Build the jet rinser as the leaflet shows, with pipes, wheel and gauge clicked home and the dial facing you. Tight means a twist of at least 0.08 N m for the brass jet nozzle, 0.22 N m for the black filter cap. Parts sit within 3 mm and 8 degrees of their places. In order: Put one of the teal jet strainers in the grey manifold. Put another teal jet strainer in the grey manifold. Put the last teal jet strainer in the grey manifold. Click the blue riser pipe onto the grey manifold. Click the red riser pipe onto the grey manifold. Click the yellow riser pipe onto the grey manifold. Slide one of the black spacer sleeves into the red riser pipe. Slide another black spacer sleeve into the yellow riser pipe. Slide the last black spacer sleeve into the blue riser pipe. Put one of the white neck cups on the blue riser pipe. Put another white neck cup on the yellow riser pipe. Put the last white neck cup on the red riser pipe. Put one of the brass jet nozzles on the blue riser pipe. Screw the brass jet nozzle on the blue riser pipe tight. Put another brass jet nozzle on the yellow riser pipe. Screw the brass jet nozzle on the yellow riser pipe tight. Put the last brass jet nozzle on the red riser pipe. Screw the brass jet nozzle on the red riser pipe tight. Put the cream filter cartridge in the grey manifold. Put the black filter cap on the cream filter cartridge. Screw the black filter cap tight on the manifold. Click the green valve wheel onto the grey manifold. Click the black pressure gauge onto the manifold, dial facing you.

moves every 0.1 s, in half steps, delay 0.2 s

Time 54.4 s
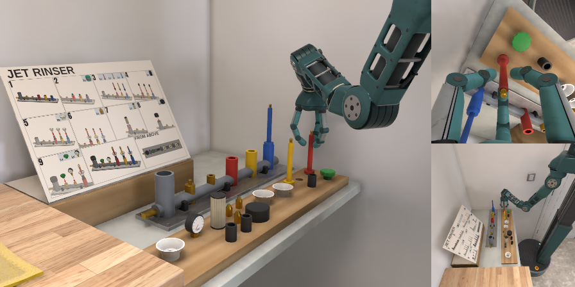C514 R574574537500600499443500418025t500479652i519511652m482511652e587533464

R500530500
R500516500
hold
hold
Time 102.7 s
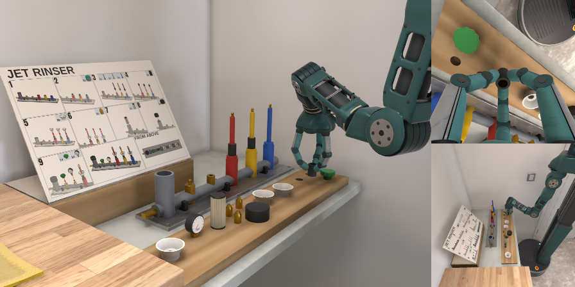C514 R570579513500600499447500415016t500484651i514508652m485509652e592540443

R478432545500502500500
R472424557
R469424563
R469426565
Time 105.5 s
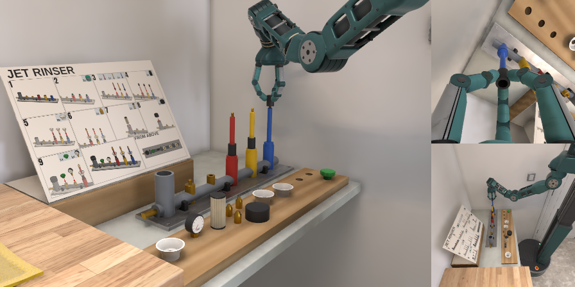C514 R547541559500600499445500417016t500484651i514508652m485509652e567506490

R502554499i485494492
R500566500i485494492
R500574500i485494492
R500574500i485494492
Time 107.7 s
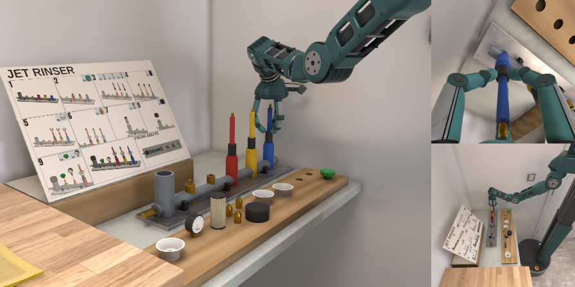C514 R547563559500600500445500417023t500480652i517510652m482511652e569511487

R500408497i513507500m488507500
R504432483t500492500
R509460461
R517492433
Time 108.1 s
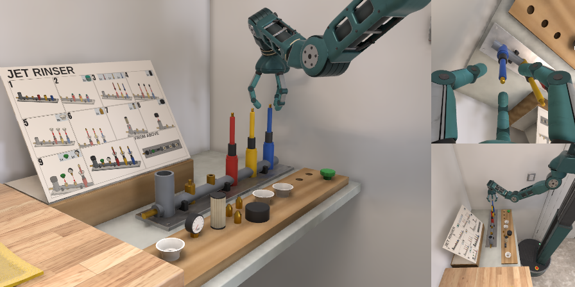C514 R547542558500600500445500417061t500461652i533519652m466520652e567508489

R520516412
R521532401
R519542401
R516548401
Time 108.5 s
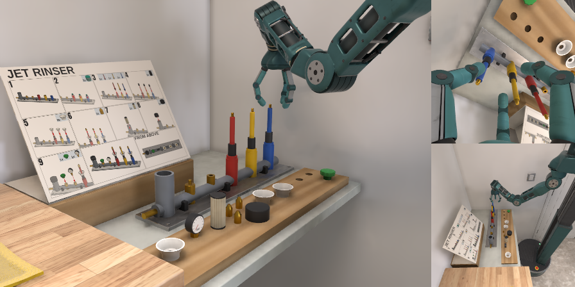C514 R550543544500600500445500417063t500460652i534520652m465520652e569516482

R510554403
R505558407
R501562411
R493564414
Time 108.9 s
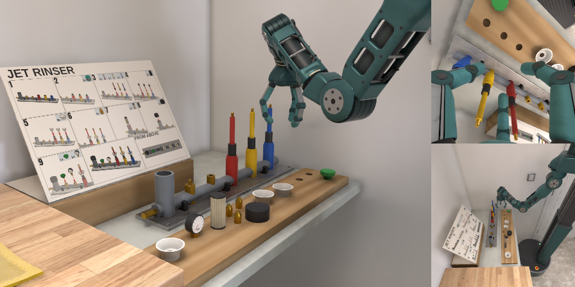C514 R553554522500600500445500417063t500460652i534520652m465520652e577532462

R487570417
R484574422
R481576427
R483572439
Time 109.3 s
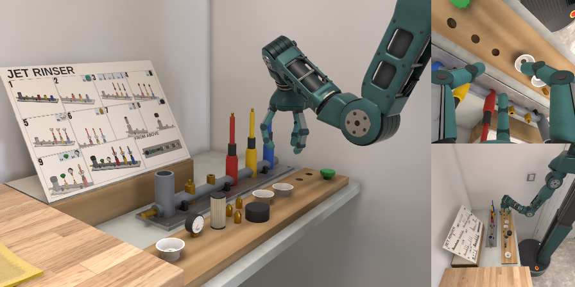C514 R552566507500600500445500417063t500460652i534520652m465520652e581537450

R485560458
R491540476
R495518491
R500506497500502500500
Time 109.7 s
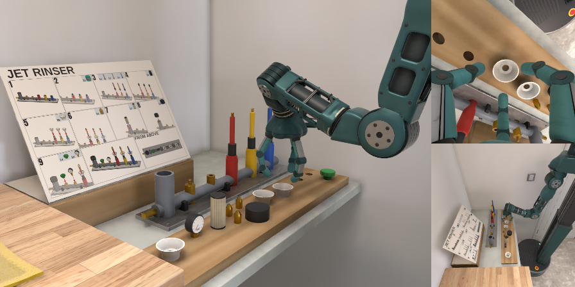C514 R549580496500600500445500417063t500460652i534520652m465520652e587540441

hold
R501500502500500500500
R500510500
R500530500
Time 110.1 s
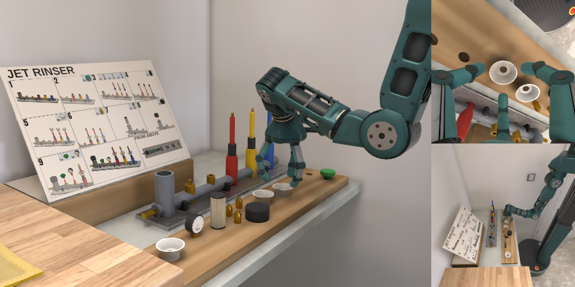C514 R548581495500600500444500417063t500460652i534520652m465520652e588540440

R500542500
R501536502
R501522502
R500510500
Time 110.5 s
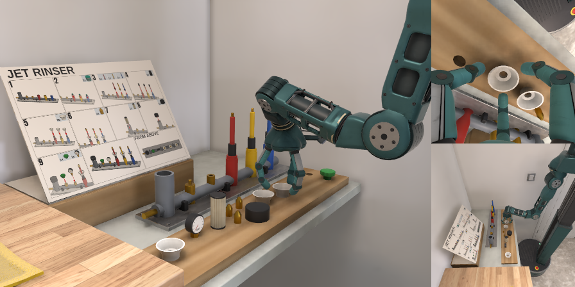C514 R549588495500600500444500417063t500460652i534520652m465520652e589540439

hold
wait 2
Rt500504500i496498500m504498500
hold
Rt500504500m504498500
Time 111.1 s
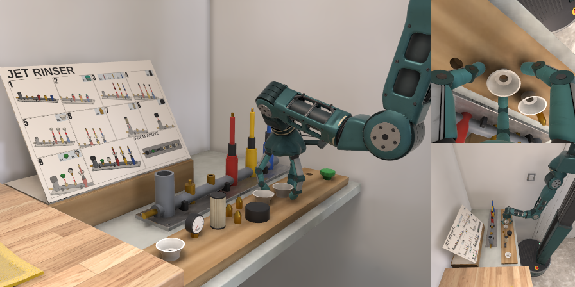C514 R549589495500600500444500417063t500460652i534520652m465520652e589540439

Rt500504500i496498500m504498500
Rt500504500i496498500m504498500
Rt500504500m504498500
Rt500504500i496498500m504498500
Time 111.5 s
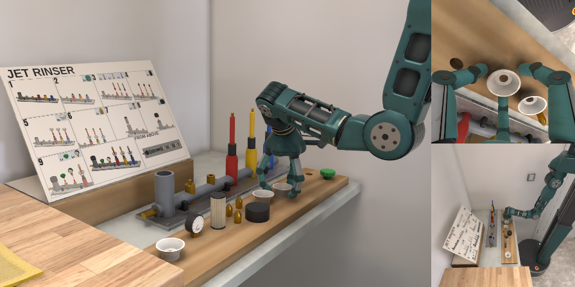C514 R549589495500600500444500417054t500465652i531518652m469518652e589540439

Rt500504500i496498500m504498500
Rt500504500m504498500
Rt500504500i496498500m504498500
Rt500504500i496498500m504498500
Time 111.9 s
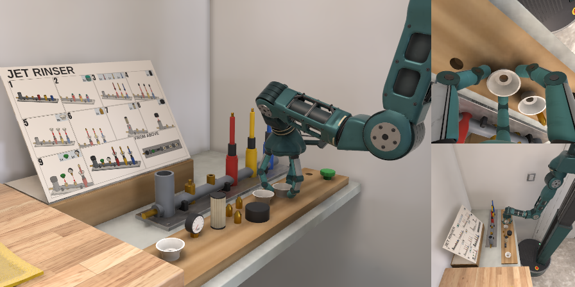C514 R549589495500600500444500417042t500470652i525515652m474515652e589540439

Rt500501500i501500500m499500500
Rt500502499i497498498m504498498
Rt500506498i492495497m509495497
Rt500508497i488493495m512493495
